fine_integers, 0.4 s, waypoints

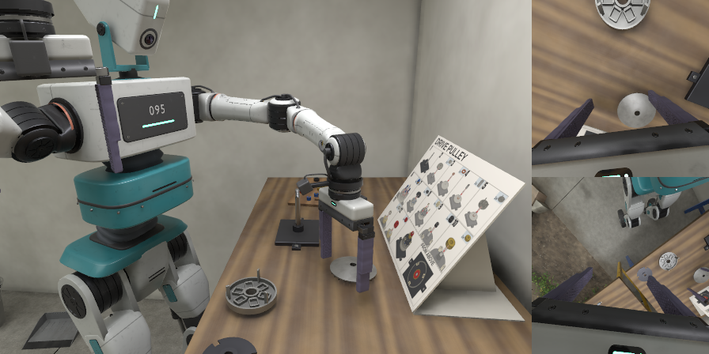R 320 -339 1160, 0 1 -100, 44 90 1, 128. L 585 50 866, 0 0 -100, -77 64 0, 128. Camera 765 -570 1273, -48 83 -30, 87 49 -5
31968,-33905,116035,-7060,-30540,-182,12800,58505,5016,86622,-13250,28459,-23,12800

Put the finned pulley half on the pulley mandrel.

31955,-33874,116040,-7061,-30539,-181,12800,58904,10257,86383,-13271,28447,-35,12800
